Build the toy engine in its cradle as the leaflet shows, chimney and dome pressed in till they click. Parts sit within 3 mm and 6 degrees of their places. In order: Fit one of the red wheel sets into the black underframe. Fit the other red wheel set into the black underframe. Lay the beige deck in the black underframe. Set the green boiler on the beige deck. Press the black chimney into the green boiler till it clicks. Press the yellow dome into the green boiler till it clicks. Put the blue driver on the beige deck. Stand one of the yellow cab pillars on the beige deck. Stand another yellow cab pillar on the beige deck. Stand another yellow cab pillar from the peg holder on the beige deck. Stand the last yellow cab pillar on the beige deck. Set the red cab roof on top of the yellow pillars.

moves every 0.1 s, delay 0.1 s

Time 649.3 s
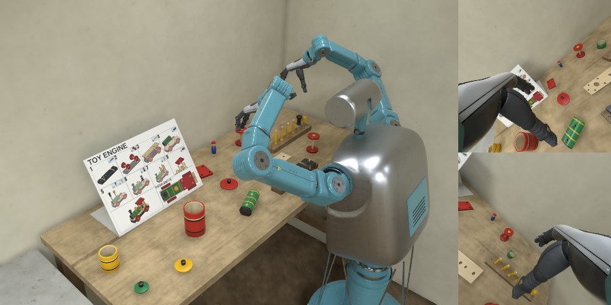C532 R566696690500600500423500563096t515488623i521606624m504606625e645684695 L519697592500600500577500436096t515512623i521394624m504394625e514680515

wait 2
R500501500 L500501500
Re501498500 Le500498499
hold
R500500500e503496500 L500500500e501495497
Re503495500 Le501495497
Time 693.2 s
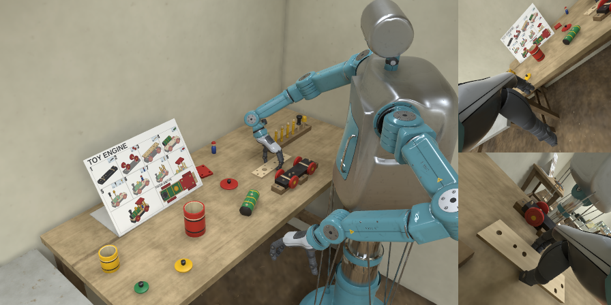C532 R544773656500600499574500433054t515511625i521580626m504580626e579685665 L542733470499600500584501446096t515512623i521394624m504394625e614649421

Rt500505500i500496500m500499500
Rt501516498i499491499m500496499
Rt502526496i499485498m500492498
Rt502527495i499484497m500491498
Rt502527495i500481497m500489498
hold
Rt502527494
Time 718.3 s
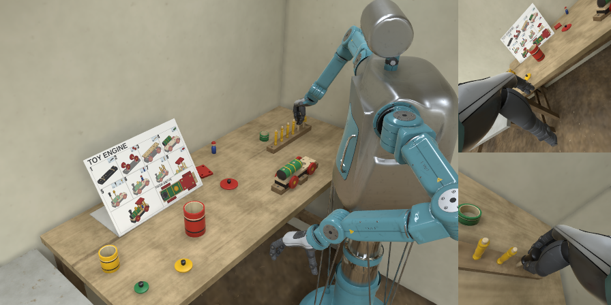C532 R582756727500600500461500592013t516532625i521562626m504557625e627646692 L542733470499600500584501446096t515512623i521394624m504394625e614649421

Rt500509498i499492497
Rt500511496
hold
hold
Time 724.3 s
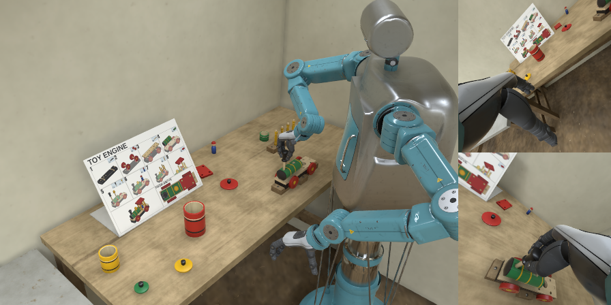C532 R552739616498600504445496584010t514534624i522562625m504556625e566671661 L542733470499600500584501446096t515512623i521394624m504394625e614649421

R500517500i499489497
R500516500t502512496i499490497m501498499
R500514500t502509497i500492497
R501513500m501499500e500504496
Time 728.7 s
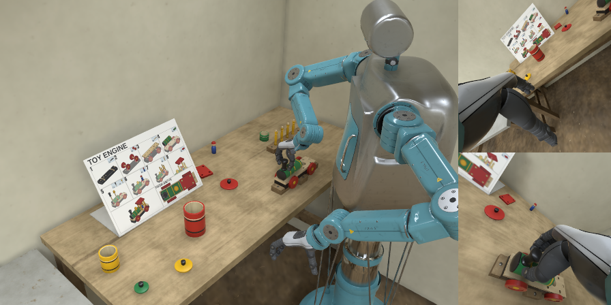C532 R552747616498600504445496584038t515520624i522573625m504573625e567676660 L542733470499600500584501446096t515512623i521394624m504394625e614648421

R500477500e497488503
R500480500
R500485500
R500491500
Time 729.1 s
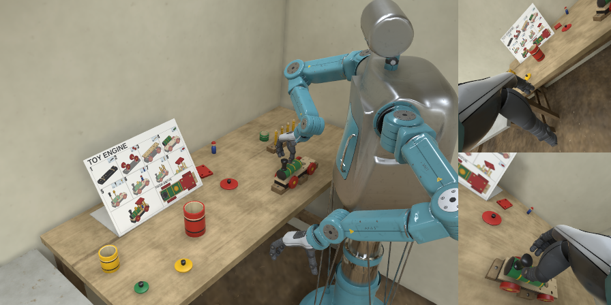C532 R552738616498600503445496584038t515520624i522573625m504573625e566671661 L542733470499600500584501446096t515512623i521394624m504394625e614648421

R499495500
hold
hold
hold
B501500496
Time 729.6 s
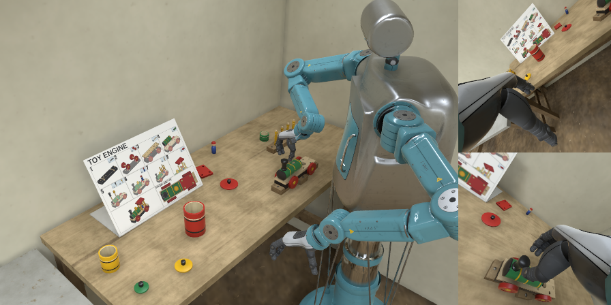C532 R552737616498600504445496584038t515520624i522573625m504573625e566670662 L542733470499600500584501446096t515512623i521394624m504394625e614648421

B502501483
B504502465
B506502450
B507502441
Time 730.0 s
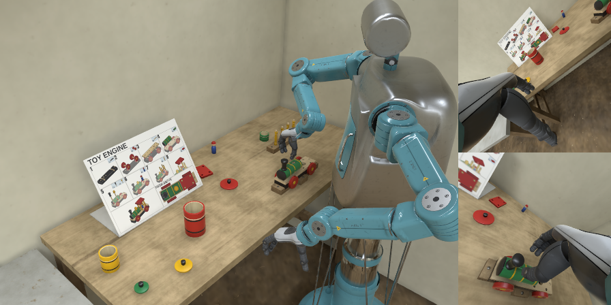C532 R556737622498600504454496588038t515520624i522573625m504573625e574670666 L533733477499600500578501438096t515512623i521394624m504394625e599648422

B507502437
B507503440
B506503448
B505502462
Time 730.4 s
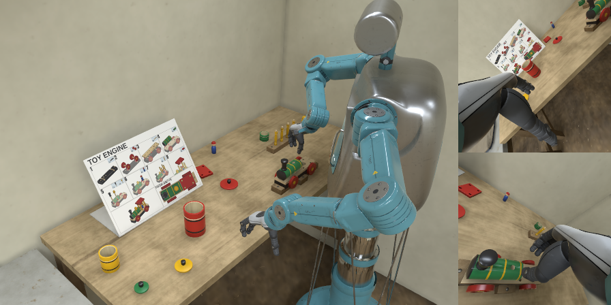C532 R565737632498600504469496595038t515520624i522573625m504573625e588670671 L518733492500600500567501426096t515512623i521394624m504394625e578648426

B503500479
hold
hold
hold
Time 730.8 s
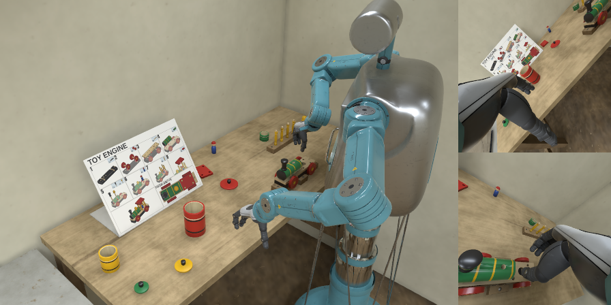C532 R568737635499600504474496596038t515520624i522573625m504573625e596670674 L514733498500600500563501422096t515512623i521394624m504394625e567648430

hold
hold
hold
hold
hold
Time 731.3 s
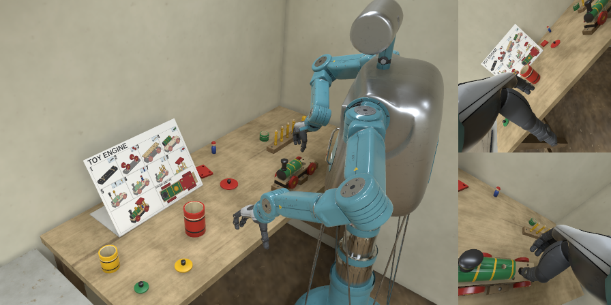C532 R568737634499600504474496596038t515520624i522573625m504573625e596670673 L514733498500600500563501422096t515512623i521394624m504394625e567648430

R501497507500502500500
R503494516500505500500
R506496529500508500500
R509500541499511499500
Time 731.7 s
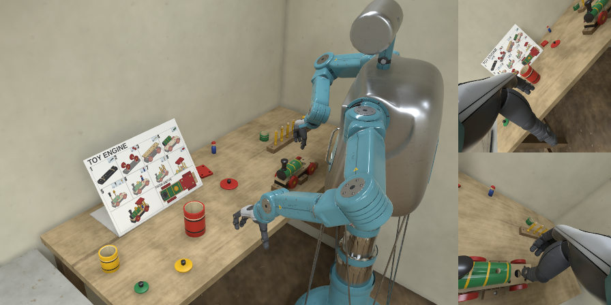C532 R570735641499600504480496598038t515520624i522573625m504573625e601668677 L514733498500600501563501422096t515512623i521394624m504394625e567648430

R510503549499513500500e538483521
R510504552499514500500e538482518
R510506553499513500500e538485514
R510506552499512500500e537488511
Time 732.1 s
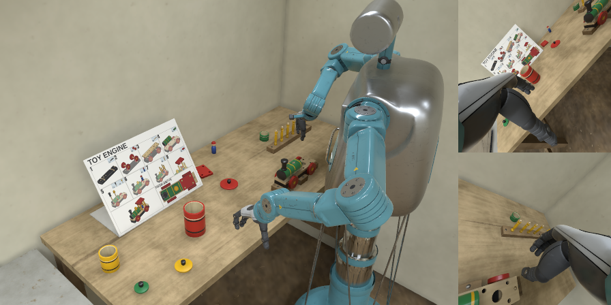C532 R573737660500600502497498600038t515520624i522573625m504573625e613662684 L514733498500600501563501422096t515512623i521394624m504394625e567648430

R511506552500512500500e533489508
R511506552500512500500e528491505
R511506552499511501500e526490504
R512506552499510501500
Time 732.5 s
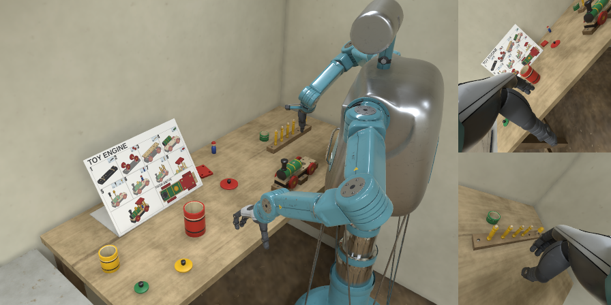C532 R578740684500600501517499599038t515520624i522573625m504573625e630657688 L514733498500600501563501422096t515512623i521394624m504394625e567648430

R512505552500509500500
R512505552500509500500
R512506552500507500500
R512505552500504501500
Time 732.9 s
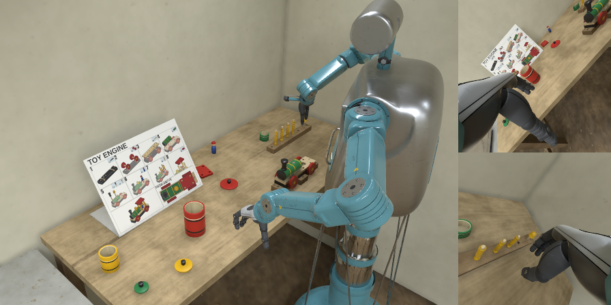C532 R583742707501600500529500596038t515520624i522573625m504573625e636655688 L514733498500600501563501422096t515512623i521394624m504394625e567648430

R512505551
R513505550501501500500
R512506546e498500500
R509508539e494502500
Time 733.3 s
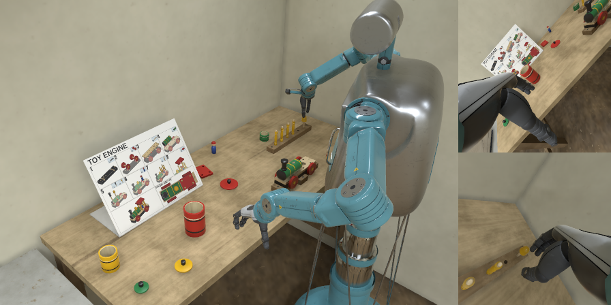C532 R588745728500600499531500595038t515520624i522573625m504573625e638655688 L514733498500600500563501422096t515512623i521394624m504394625e567648430

R505508526e493503500
R504509512
R501507504
R501505501
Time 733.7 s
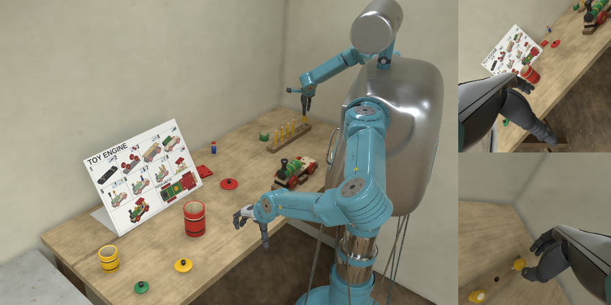C532 R590748735500600500531500595038t515520624i522573625m504573625e636656688 L514733498500600500563501422096t515512623i521394624m504394625e567648430

R500503500
hold
hold
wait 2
R500506499
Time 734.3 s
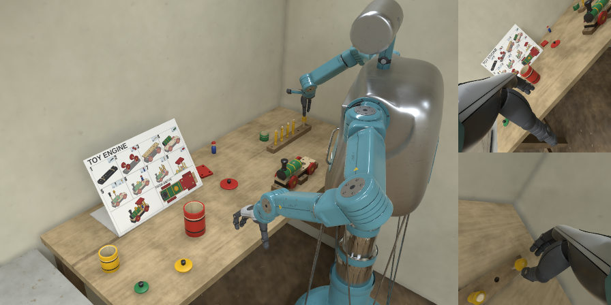C532 R590749735500600500531500595038t515520624i522573625m504573625e636657688 L514733498500600500563501422096t515512623i521394624m504394625e567648430

R501512499
R501515499
R500515500
R500513500
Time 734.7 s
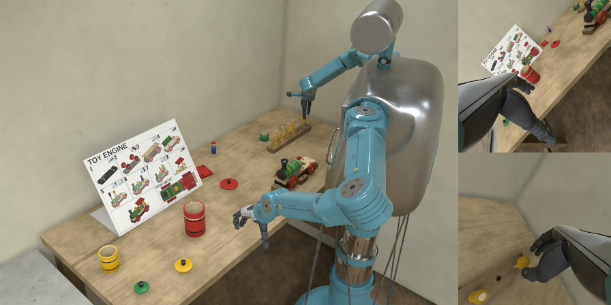C532 R590754735500600500531500595038t515520624i522573625m504573625e633660688 L514733498500600500563501422096t515512623i521394624m504394625e567648430

R499510500
R500507500
R500504500
R500502500
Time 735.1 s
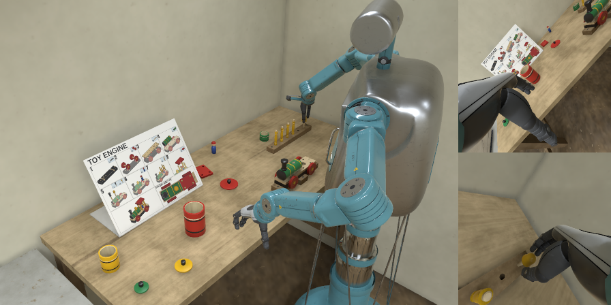C532 R590758735500600500531500595038t515520624i522573625m504573625e631661687 L514733498500600500563501422096t515512623i521394624m504394625e567648430

hold
hold
hold
Rt502511500i500491500m500491500
hold
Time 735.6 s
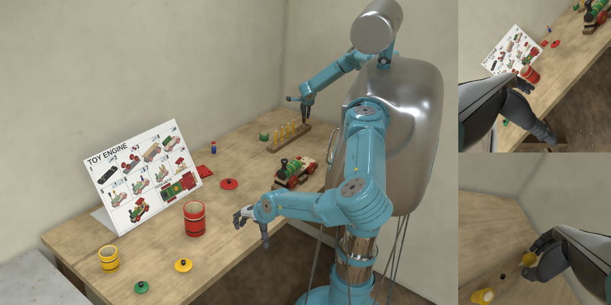C532 R590758735500600500531500595038t515520624i522573625m504573625e631662687 L514733498500600500563501422096t515512623i521394624m504394625e567648430

Rt501509500m500490500
hold
Rt500504500i499496500
Rt500506500i499494499
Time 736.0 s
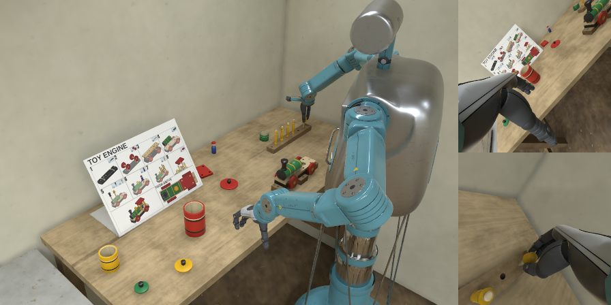C532 R590758735500600500531500595019t516529625i521565626m504562626e631662687 L514733498500600500563501422096t515512623i521394624m504394625e567648430

Rt500508499i499493498
Rt500509498i499492497m499498499
Rt501510497i499492497
Ri500491497m499497499
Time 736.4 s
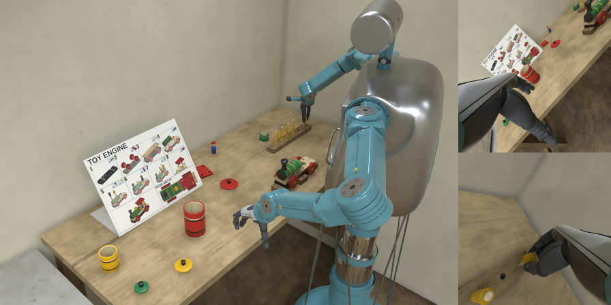C532 R590758735500600500531500595017t515530625i520564625m504561625e631661687 L514733498500600500563501422096t515512623i521394624m504394625e567648430

hold
hold
R500495500
R500489500
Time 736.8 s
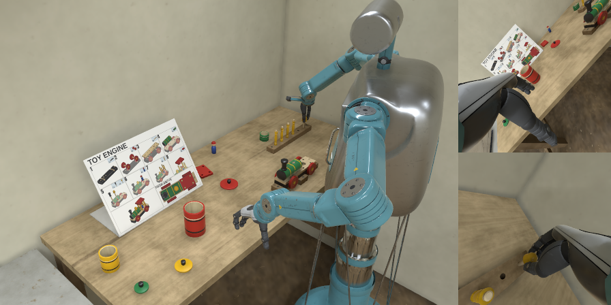C532 R590758735500600500531500595017t515530625i521564625m503560625e631662687 L514733498500600500563501422096t515512623i521394624m504394625e567648430

R500484500
R500483500
R498482496
R496482490500498500500
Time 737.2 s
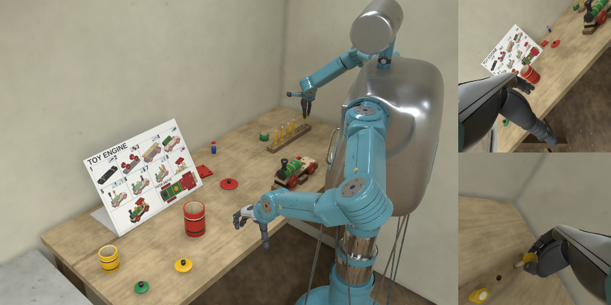C532 R590750734500600500531500595017t515530625i521564625m503560625e636658688 L514733498500600500563501422096t515512623i521394624m504394625e567648430

R492484476500494500500
R489485464500491500500
R487486455500489500500e511492500
R487488451499488500500e507494500
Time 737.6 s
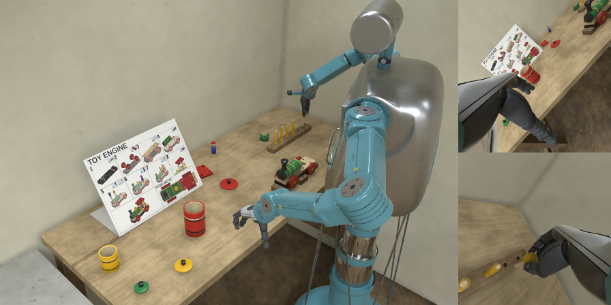C532 R586744720500600501519499598017t515530625i521564625m503560625e641654688 L514733498500600500563501422096t515512623i521394624m504394625e567648430

R486490450499487500500e503497500
R486491450499487500500e498500500
R486491450500488500500e494499501
R486491450500488500500
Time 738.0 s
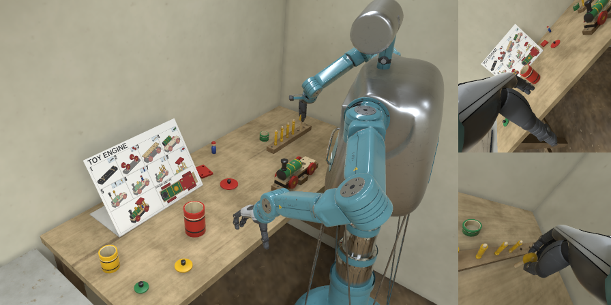C532 R580739699500600501501499600017t515530625i521564625m503560625e641653688 L514733498499600500563501422096t515512623i521394624m504394625e567648430

R486491450499488499500
R487491450499487499500
R487492450499487500500
R487492450500488500500
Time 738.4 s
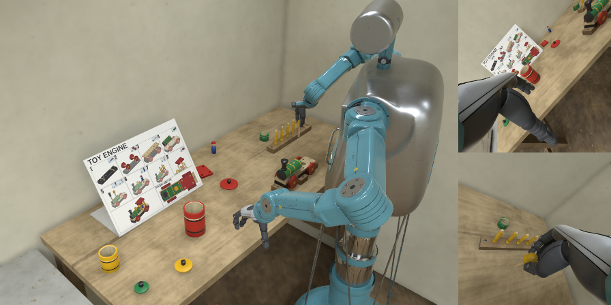C532 R574735678500600500482499598017t515530625i521564625m503560625e634655688 L514733498500600500563501422096t515512623i521394624m504394625e567648430

R487492449500488500500e468506498
R486491449499488500500e465506496
R487491450499488500500e462508492
R488492450500489500500e458510489
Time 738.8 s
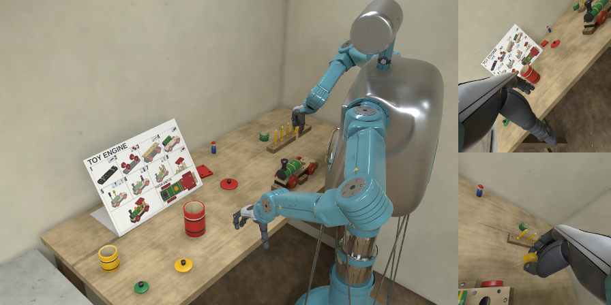C532 R569732656500600500465500594017t515530625i521564625m503560625e620659686 L514733498500600500563501422096t515512623i521394624m504394625e567648430

R488493449500492499500e453514484
R488494449500495499500e451515480
R490498455500497500500e456516476
R492502462e465517477
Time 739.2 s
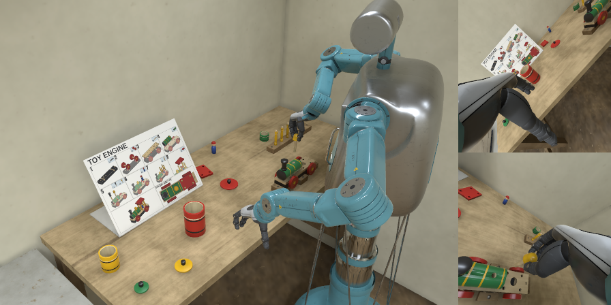C532 R564729635500600501457499590017t515530625i521564625m503560625e600665678 L514733498500600500563501422096t515512623i521394624m504394625e567648430

R495507476e479514484
R498510489499500500500e491508492
R499509498
R500505500
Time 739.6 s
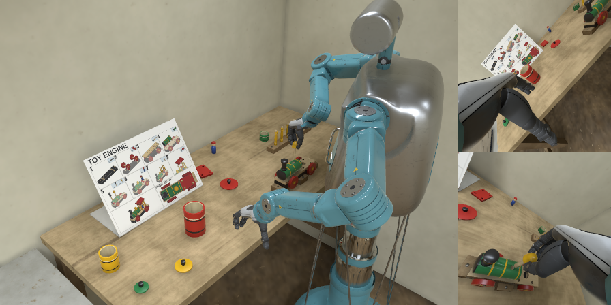C532 R563732629500600500457500590017t515530625i521564625m503560625e594669673 L514733498500600500563501422096t515512623i521394624m504394625e567648430

R500502500
hold
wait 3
R500503500500500499500
R499507499499500498500
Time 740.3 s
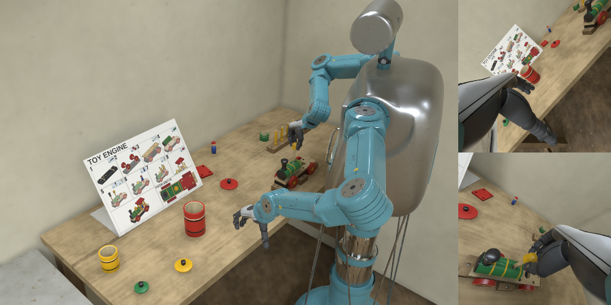C532 R563733629500600500457500590017t515530625i521564625m503560625e594669673 L514733498500600500563501422096t515512623i521394624m504394625e567648430

R499508499499500498500
R500507499
R500505500
R500504500
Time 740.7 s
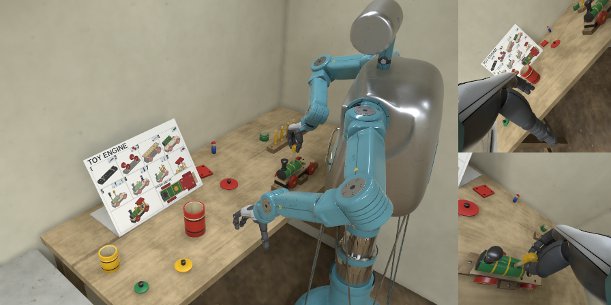C532 R563736628502600499457502590017t515530625i521564625m503560625e594670673 L514733498500600500563501422096t515512623i521394624m504394625e567648430

hold
hold
hold
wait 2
R500506500t500503499i500496500m501501500
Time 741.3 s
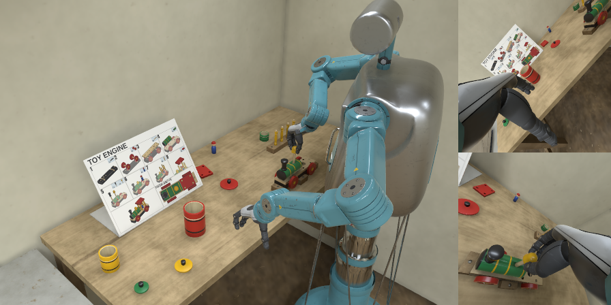C532 R563737628502600499457502590017t515530625i521564625m503560625e594671672 L514733498500600500563501422096t515512623i521394624m504394625e567648430

R500512500
R500516500t500504500i500495500m501501501
R500517500t500505499i499494499
R500517500t500506499
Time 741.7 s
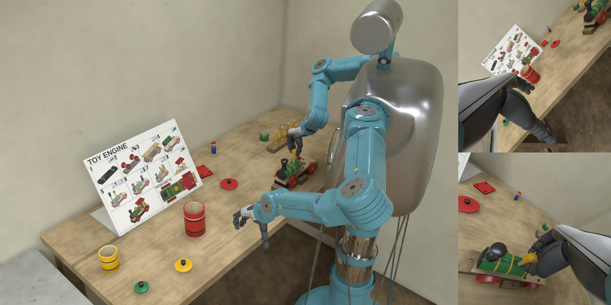C532 R563742629502600499457501590018t515529625i522564626m504561626e595674671 L514733498500600500563501422096t515512623i521394624m504394625e567648430

R500517500t501507498i499494498e499505497
R500515500i500493498m500500499
R500512500t501508498m500499499
R500509500i500492498
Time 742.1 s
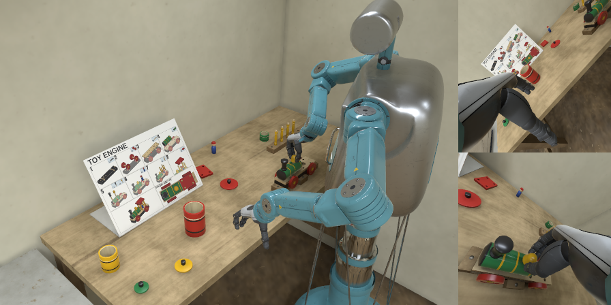C532 R563749628502600499457502590018t514530625i521563626m504561625e595676670 L514733498500600500563501422096t515512623i521394624m504394625e567648430

R500507500t501509498
R501509500i499492497
R501510500t502510498i499491497
R501511500t503511497
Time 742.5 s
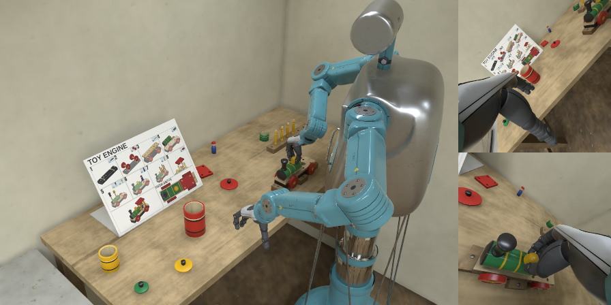C532 R563751629501600500457501590018t514529625i521562626m504561624e595677670 L514733498499600501563501422096t515512623i521394624m504394625e567648430

R501511500t502509498i499494498m500501501
Rt502510498i499495499m500500501
R502511499t502514497i499494498m500499501
Rt503517496i500491498
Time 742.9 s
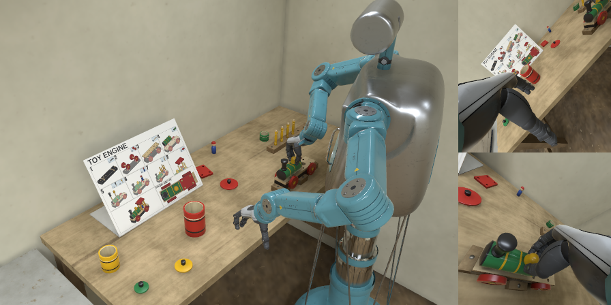C532 R562751629501600500457500590018t514528625i521562626m504560623e595677670 L514733498499600501563501422096t515512623i521394624m504394625e567648430

R502510499
R502509499
R502506499
R502503499
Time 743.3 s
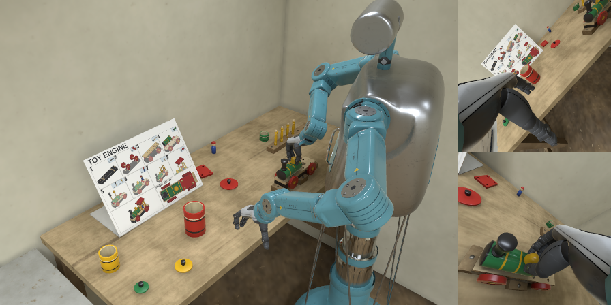C532 R563751629501600500457500590018t514529625i522562626m504560623e595677670 L514733498499600501563501422096t515512623i521394624m504394625e567648430

R502501500t502514496i499492497
R501499500t502512497i499493498
R501498500t502511497m500499500
R501498500t502509498i499494498
